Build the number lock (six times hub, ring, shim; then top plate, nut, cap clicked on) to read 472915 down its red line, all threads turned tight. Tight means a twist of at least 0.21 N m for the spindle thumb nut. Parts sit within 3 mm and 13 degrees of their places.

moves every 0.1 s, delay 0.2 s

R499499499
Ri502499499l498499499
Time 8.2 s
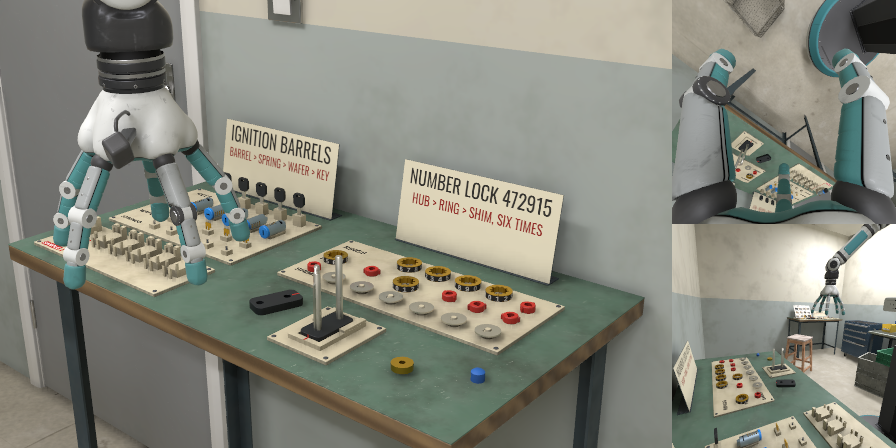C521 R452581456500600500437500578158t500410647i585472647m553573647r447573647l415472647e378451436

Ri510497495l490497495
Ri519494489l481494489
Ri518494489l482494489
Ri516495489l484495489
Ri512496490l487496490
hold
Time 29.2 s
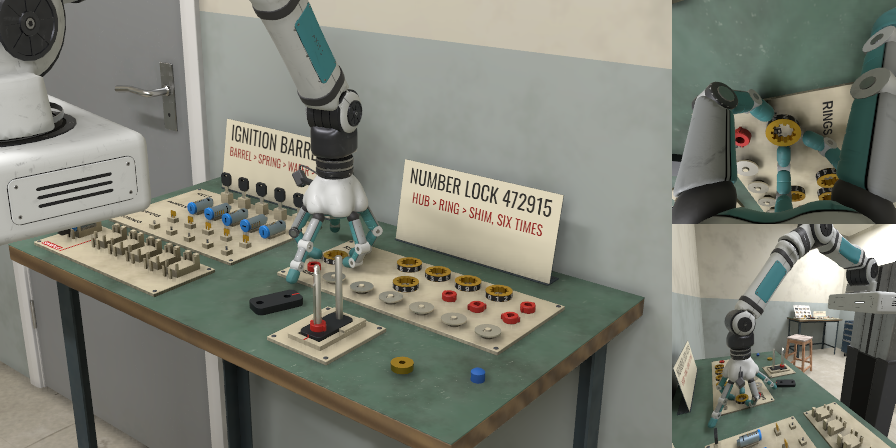C521 R495648601500600500596500471046t500469632i613463629m518525632r482525632l388464630e460509543

Rt500505500m497496500r503496500
Rt500501499m500500499r501499499
Rt500503497i498501501m498498497r502497497l502500502
Rt500506496i495502504m497495496r504495496l506502505
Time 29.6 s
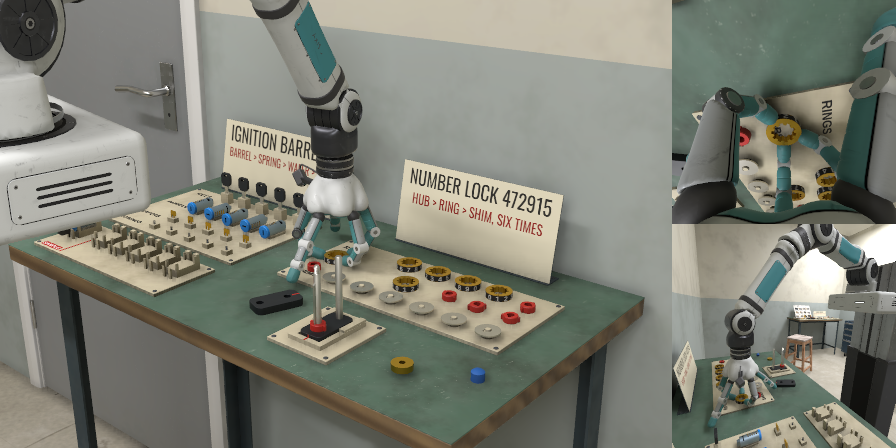C521 R495648601500600500596500471035t500475633i613463629m515520633r485521633l388464630e460509543

Rt500507496i494502505m496495497
R499497498i494502505l506502505
R499494498i494502505l506502505
R500491499i494502505l506502505
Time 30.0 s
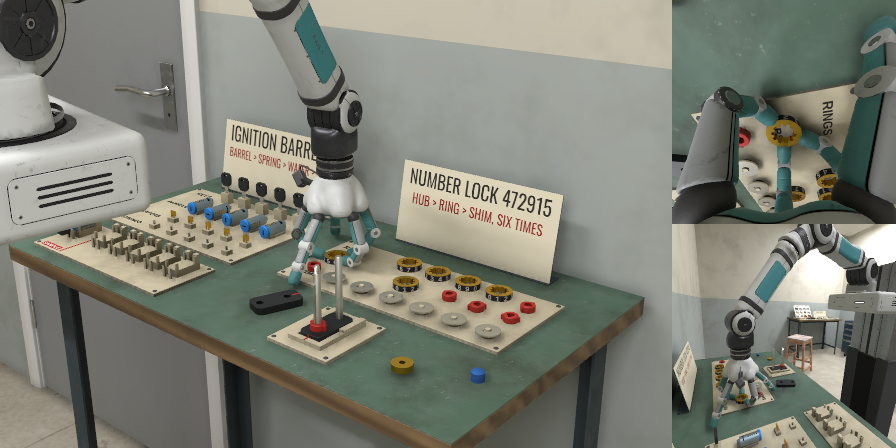C521 R495648601500600500596500471034t500475632i608465633m515520632r486520632l393466634e460509543

R500489499i494502504l506502504
R500486498i494502504r503494497l506502504
R500482498i494502504l505501503
R499472496i493502504l506502504
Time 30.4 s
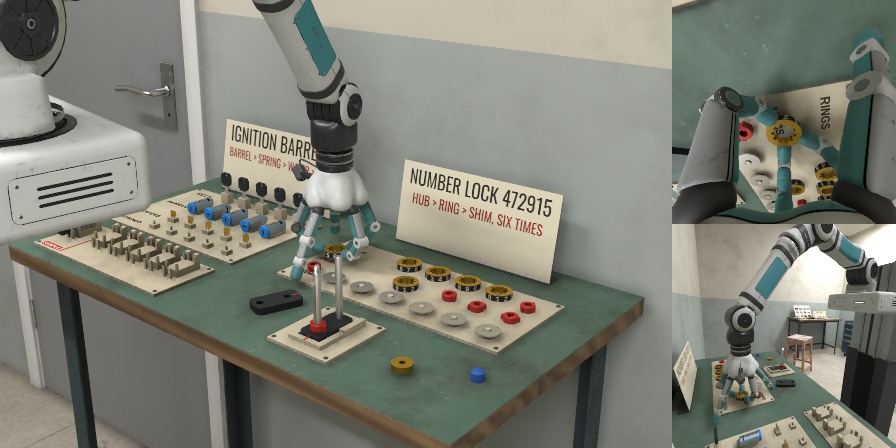C521 R495645601500600500596500471034t500475632i601467639m515520632r486521632l400468639e459507542

R499462493i493502504
R499456485
R498456477i496501502
R497462468
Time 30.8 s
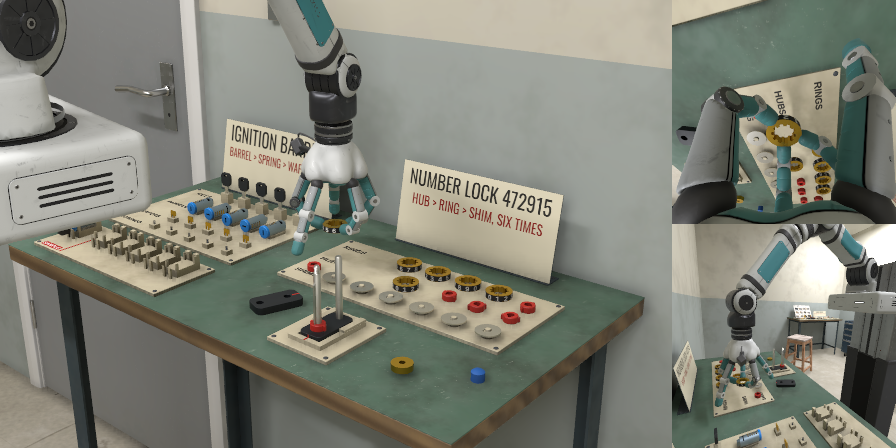C521 R495632599500600500596500471034t500475632i593470643m515520632r485520632l405469643e458497539

R497471460
R497481453i498501501l500500499
R496488451500501500500
R496494449
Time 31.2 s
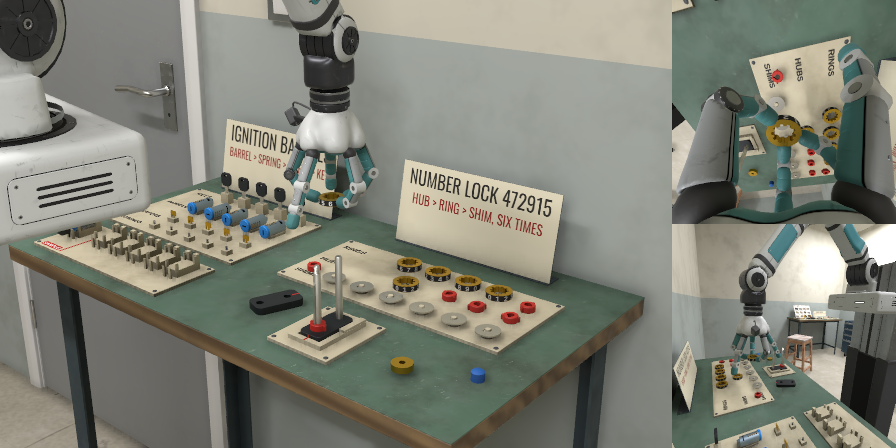C521 R493616582500600500596500471034t500475632i591470645m515520632r485520632l407470644e455476527

R496498449l503501501
R496500449
R496499449
R496499451
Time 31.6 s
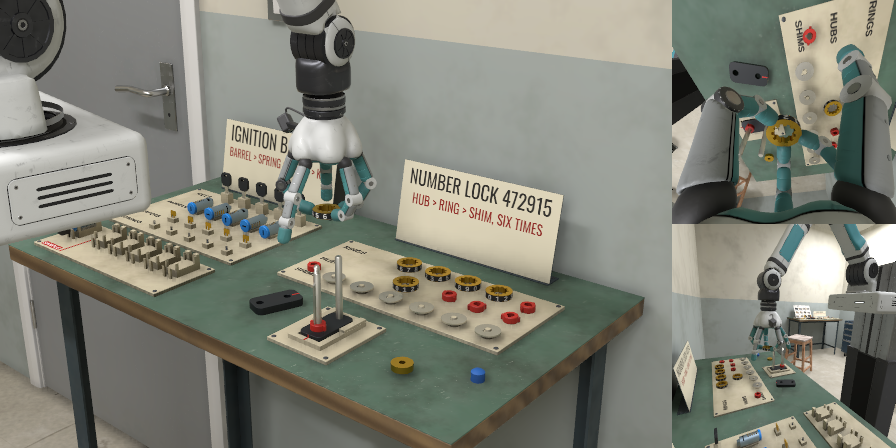C521 R492615560500600501595500470034t500475632i590471645m515520632r485520632l409471644e455467517

R496499454
R496499460
R497499468
R498500479
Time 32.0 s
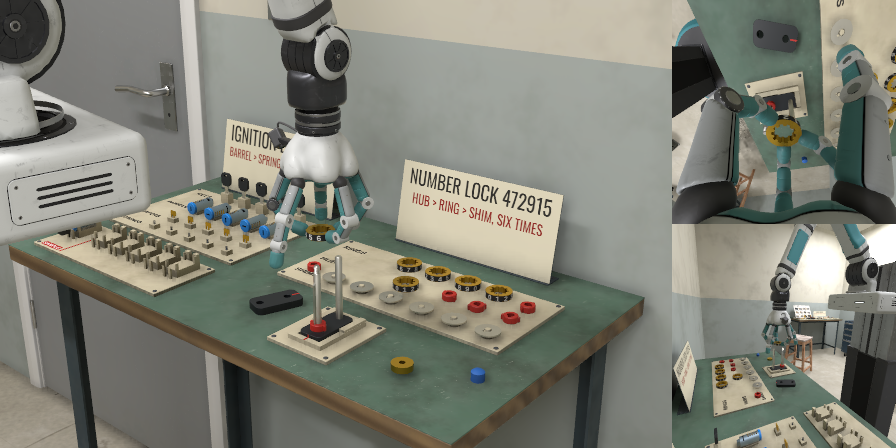C521 R490615540500600501595500470034t500475632i589471645m515520632r485520632l410471644e456462508

R499500487
R500499494
hold
hold
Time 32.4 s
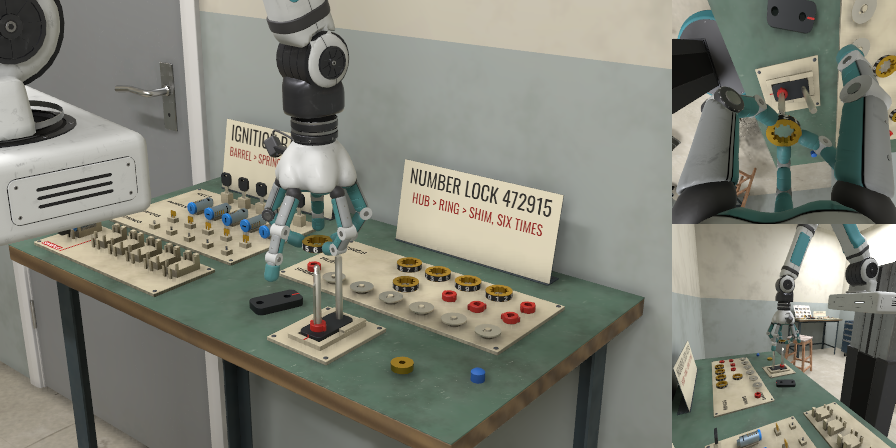C521 R489615534500600500595500470034t500475632i589471645m515520632r485520632l410471644e456461505

R499499498
hold
hold
R500499499
hold
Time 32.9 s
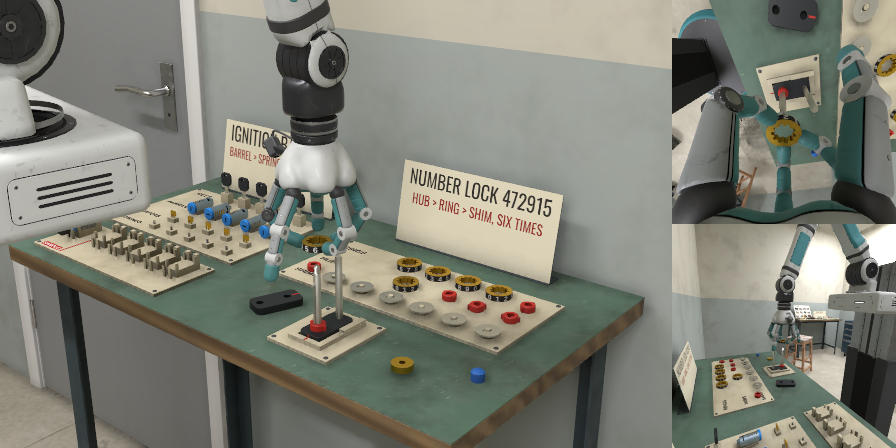C521 R489615534500600500595500470034t500475632i589471645m515520632r485520632l410471644e456460505

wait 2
R500505499
R500512499500501500500
R500522499
R500530499
R499535498
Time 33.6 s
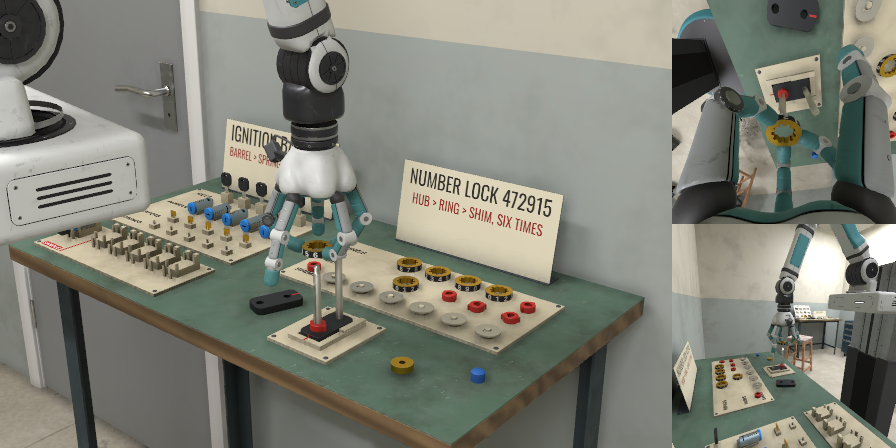C521 R489619534500600500595500469034t500475632i589471645m515520632r485520632l410471644e460464508

R499536498
R500532499
R500525499
R500517499
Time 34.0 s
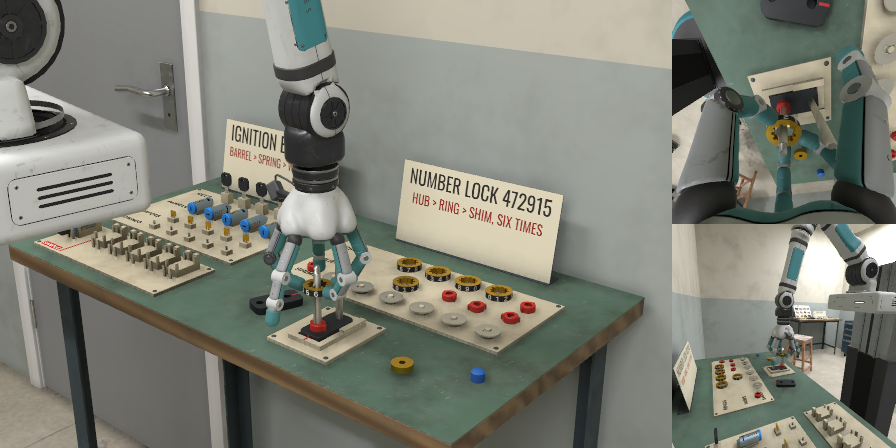C521 R489635534500600500595500469034t500475632i589471645m515520632r485520632l410471644e468476515

R499512498
R500509499
R500507499
R500503499
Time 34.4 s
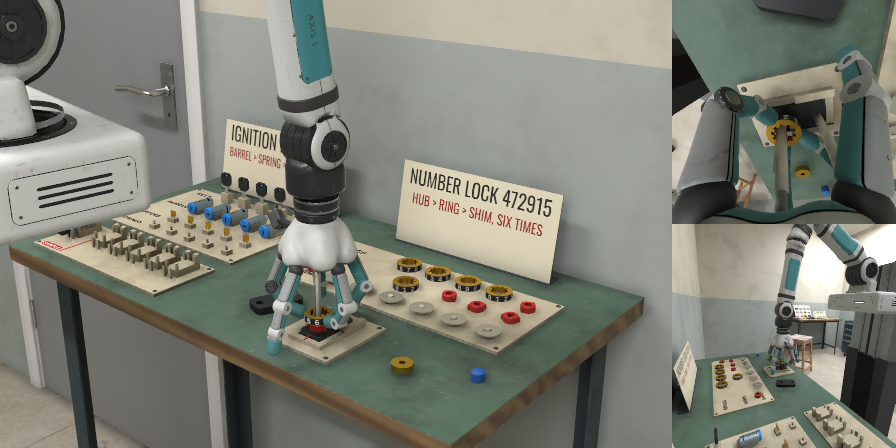C521 R489642534500600500595500469034t500475632i589471645m515520632r485520632l410471644e470480517

hold
hold
Rt500505497m497497498r503496498l501500501
R500499499t500502499m499499499r501499499l501500500
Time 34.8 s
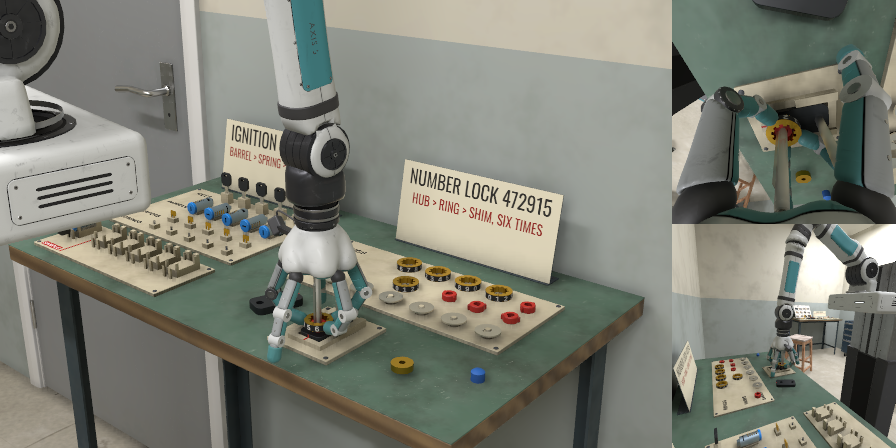C521 R489644534500600500595500469034t500475632i589471645m515520632r485520632l410471644e471482518

Rt500499500m501500500r500501500l500500499
R500498498m501501500l499500500
Rt500499500r499501500l499500500
R500496499t500499500m500501500
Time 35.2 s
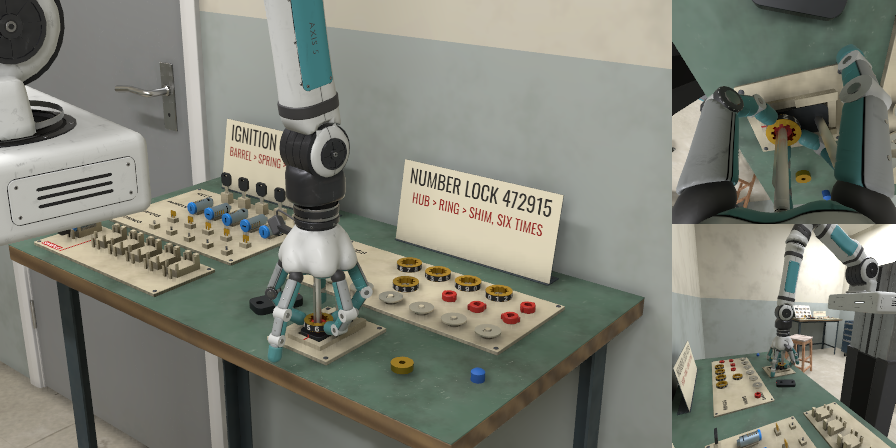C521 R489644534500600500595500469036t500474632i589471645m515521632r485521632l411471644e471482518

R500491499t500497500m502503500r498502500
R499485499t500495500i505498497m502504500r498503500l495498497
R499473499i513496492m502503500r498503500l487496492
R500461499i518494489m502502500l485495490
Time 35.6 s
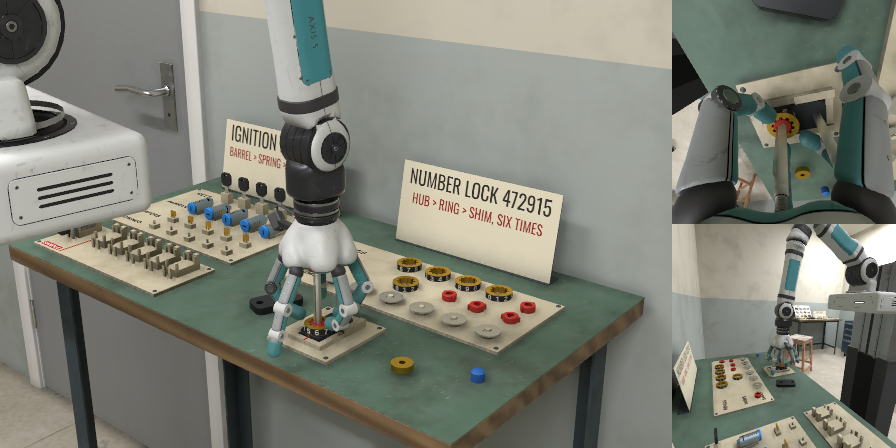C521 R490641534500600500595500469040t500472633i590471645m516522632r483522632l410471645e470480517

R500457498i515495490l485495490
R500460498t500501500i513496490m500499500r501499500l487496490
R503466499500497500500m499499500r501499500
R508472500500493500500t500503499i503499497m498497499r502497499l498499499
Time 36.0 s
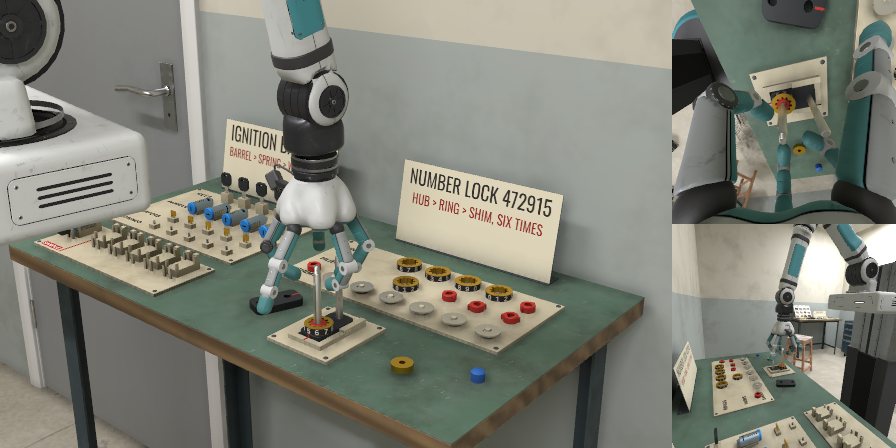C521 R489625534500600500595500469046t500469632i607465634m518525632r482525632l393466634e463469511

R516483501500485500500t500501500i503499497m499500500r501500500l498499498
R523493503500477500500t500501499i501500499m499499499r501498499l501500500
R531499504500468500500t500498501i503499497m500501501r499501501l499500499
R538500504500462500500m500499500r500499500
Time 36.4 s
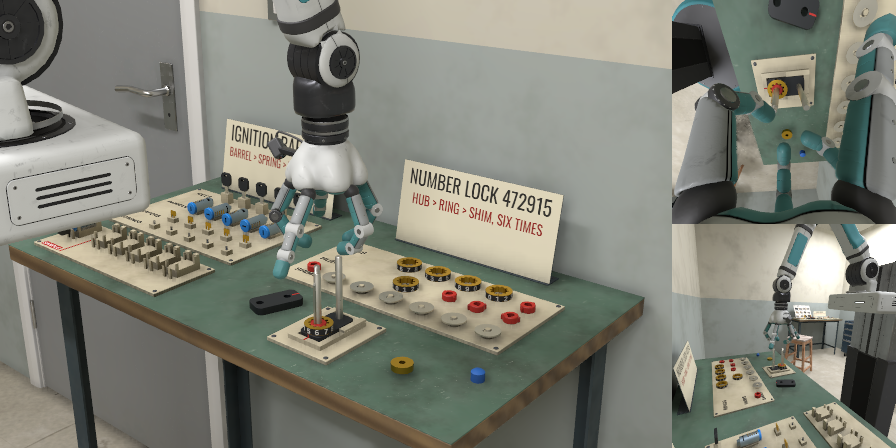C521 R496615535500600500600500491042t500471632i610464632m517523632r483523632l388464630e459462505

R541499505500459500500t500502499i501500499m498497499r502498499l501500502
R542499505500458500500t500506497i498501502m496495497r504495497l505501505
R542502505500457499500t500506496i495502505m496495497l506502505
R541508505500458499500t500499501i504499496m502503501r498503501l498499498
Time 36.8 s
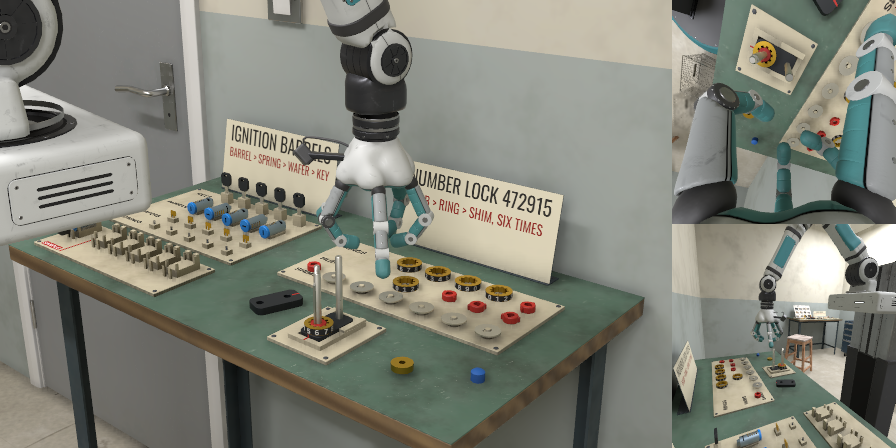C521 R511615538500600500591500542040t500470632i609465632m516522632r484522632l388464630e465466505

R537520504500462499500i504498496m503504503l496499496
R531533504500468500500i506498494
R521540502500478500500
R512541501500487499500
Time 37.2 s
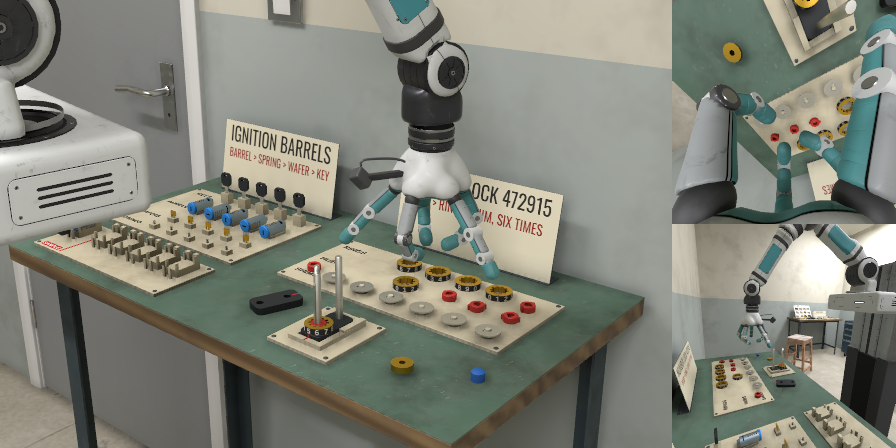C521 R528622540500600500551500586040t500472632i610464631m516523632r484523632l388464630e474476507

R506536500500493499500
R502529500501497499500
R500520499501499499500
R499512499
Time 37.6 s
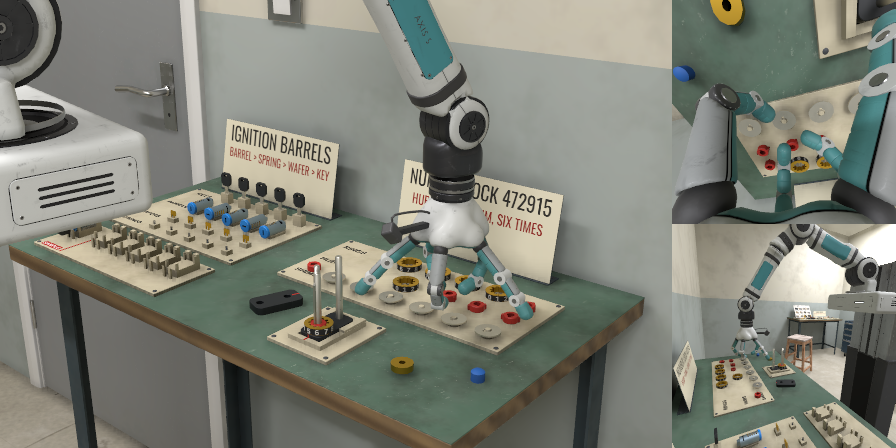C521 R534640541499600500534500594042t500471632i612464629m517523633r483524632l387463629e484493511

R500504499
hold
hold
hold
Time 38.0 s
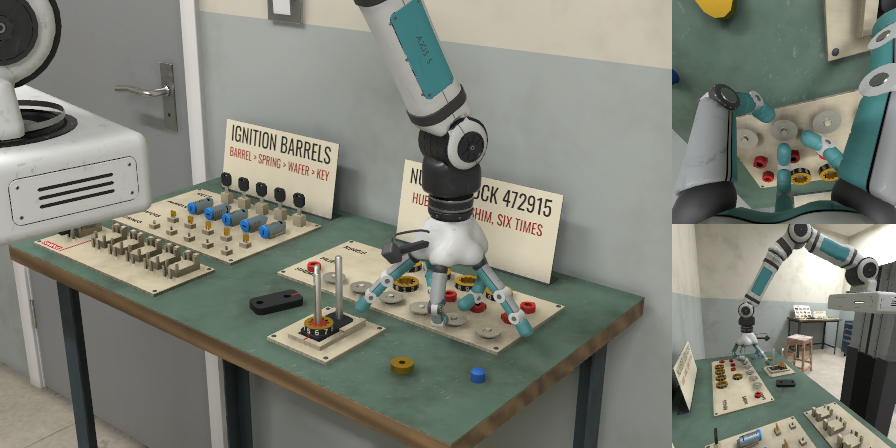C521 R534643541500600500534500594042t500471632i612464629m517523633r483524632l387463629e485496511

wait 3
R501499501500503500500
R503500502500506500500
R505500503500509500500
R506500503500511500500
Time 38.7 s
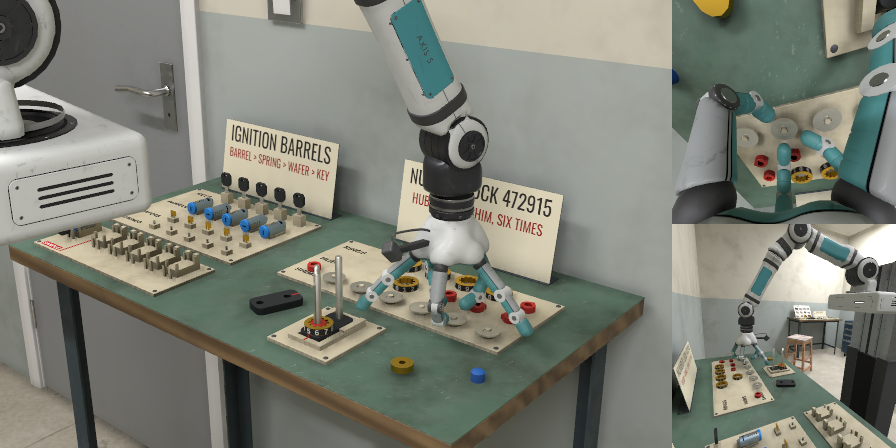C521 R534643541500600500537500593042t500471632i612464629m517523633r483524632l387463629e485496511

R504503502500509500500
R502506500500505500500
R501507500
R500505500
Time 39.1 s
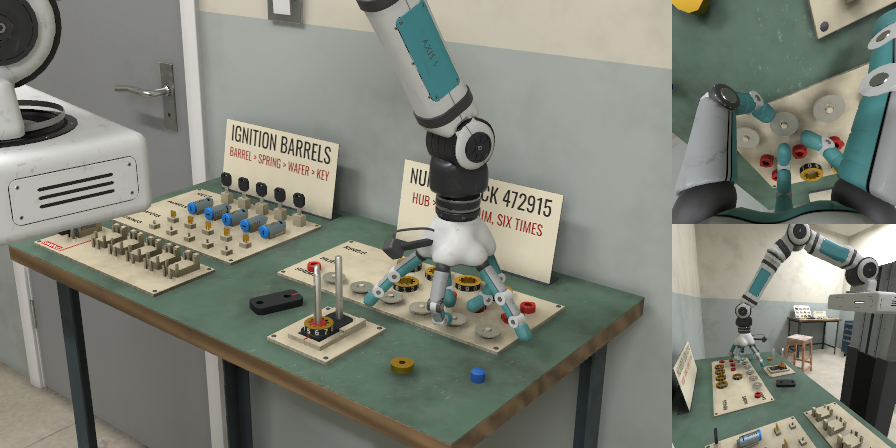C521 R536645543500600500549500587042t500471632i612464629m517523633r483524632l387463629e486498512

R499503499
hold
hold
Rt500502500m499498500r501499501
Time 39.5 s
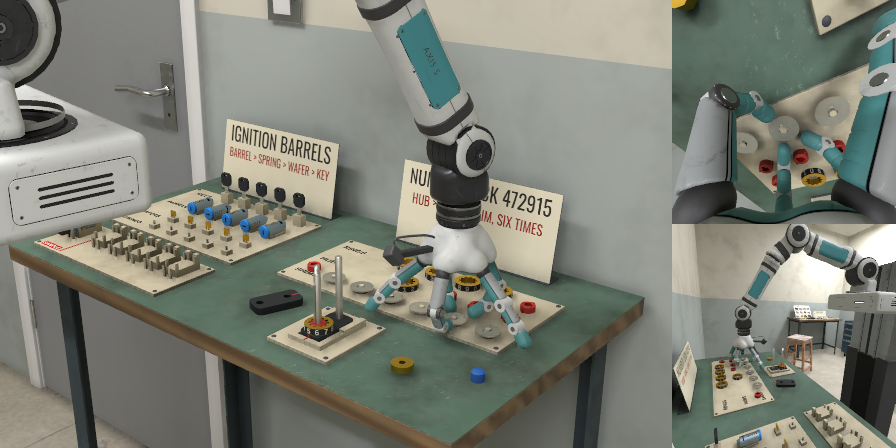C521 R537647543500600500550500587042t500471632i612464629m517523633r483524632l387463629e486501512

Rt500506500m497496500r503496501
Rr505493500
Rt500505500m497496500r503496500
Rt500504500m497496499r503495499
Rt500500499m499499499r500499499
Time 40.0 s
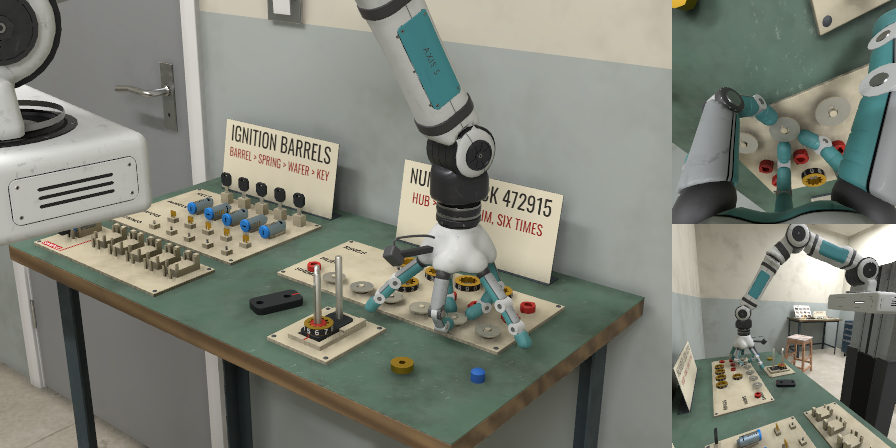C521 R537647543500600500550500587033t500476633i612464629m515520633r486519633l387463629e486501512

Rt500502498i498500502m498498498r502497498l503501503
Rt500501498i497501503m499498498r501498498l505502505
R499499499t500502499i495501504r502498499l506502505
R499496499i494502505l506502505
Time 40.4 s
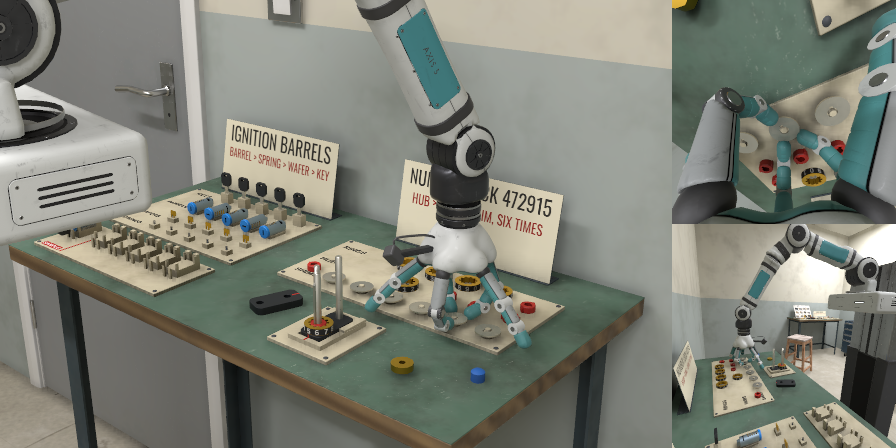C521 R537647543500600500550500587031t500476632i612464630m514519633r486519633l388464630e486500512

R500493499i494502505l506502505
R500491499l506502505
R500489499t500502499i495502504
R500487499i495502504m499498499l503501502
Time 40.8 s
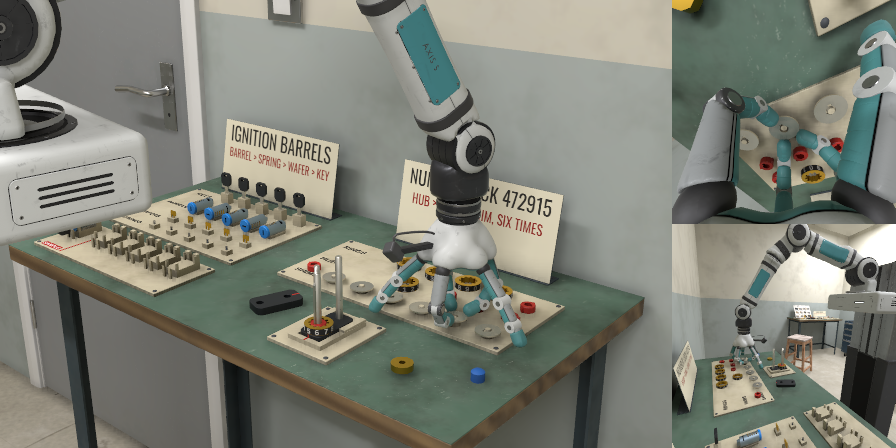C521 R537645543500600500550500587030t500477632i605466635m514518632r487518632l396466637e486499512

R499483499i495502504
R496471499i496501503
R492460498m498498499l502500501
R484456496500501500500
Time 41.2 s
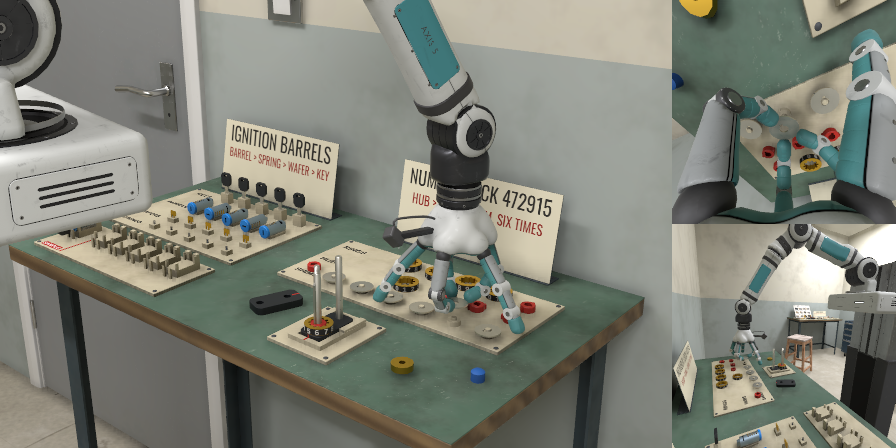C521 R536637543500600500550500587030t500477632i600468640m514518632r487518633l399467639e483492511

R475457494500502500500r501498498l503501502
R466464493500502500500i499500500l503501502
R459473492500502501500t500503499i498501501l503501502
R453484491500502501500i498501501m498497498r502498498l503501502
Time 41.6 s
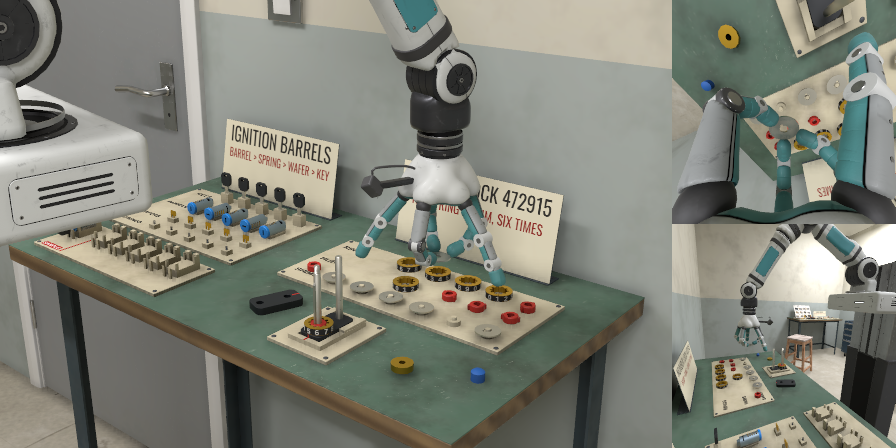C521 R528620541501600500551499586030t500477632i599468640m514518632r487518633l401468640e476479508

R451491490500503501500i496501502
R451495490500503500500
R454497490500503500500
R460498491
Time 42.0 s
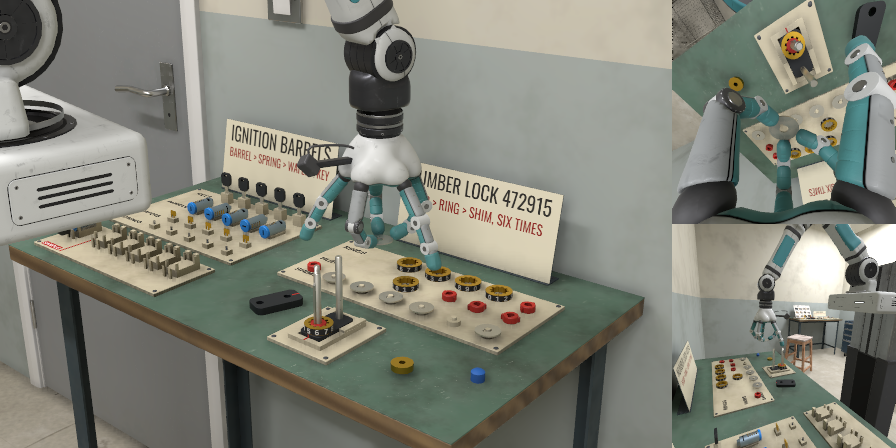C521 R508614538500600500555499584030t500477633i596469642m514518632r486518632l404469642e465466505

R469498493500502501500
R479499495
R488499497
R495499498
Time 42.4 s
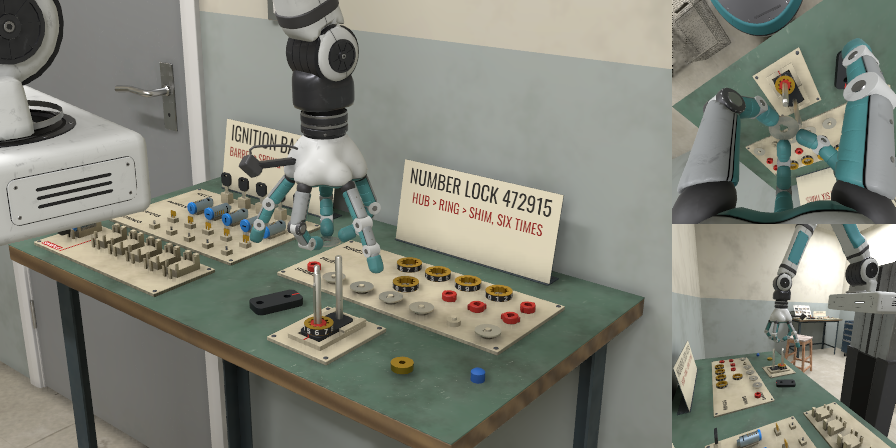C521 R491613534500600500557500582030t500477633i594469642m514518632r486518632l404469642e456460504

R498499498
hold
hold
hold
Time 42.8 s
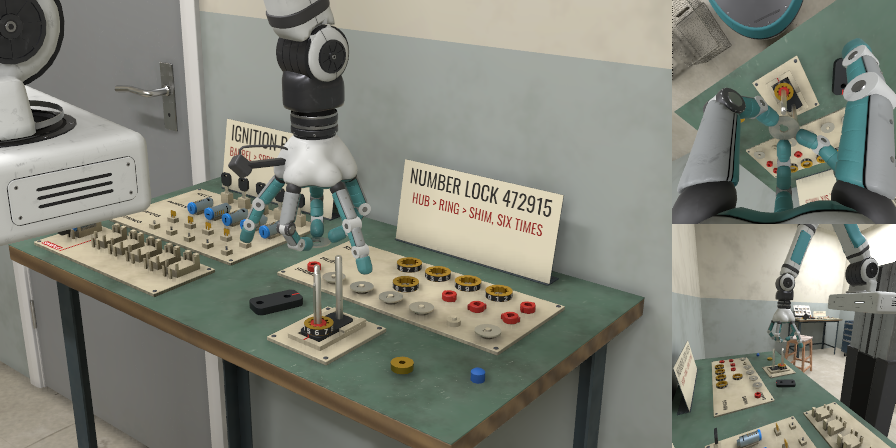C521 R489613534500600500557500582030t500477633i594469643m514518632r486518632l404469642e455459504

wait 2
R500505499
R500511499
R499516499
R499518498r502498499l501500500
R500516498
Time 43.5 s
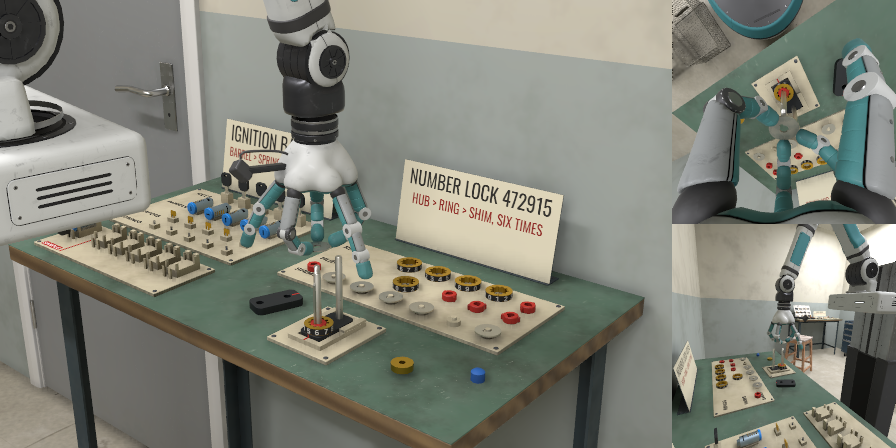C521 R490617534500600500557500582030t500477633i594469643m514518632r486518632l404469642e458462507

R500512498
R500511499l501501500
R499512499
R500513499
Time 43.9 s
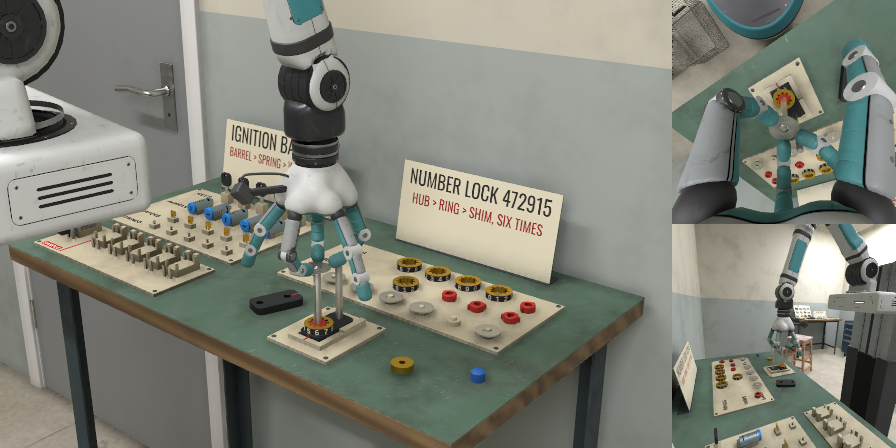C521 R489623534500600500557500582030t500477633i594469643m514518632r486518633l406469643e461466509

R500515499
R500520499
R500525499
R500525498
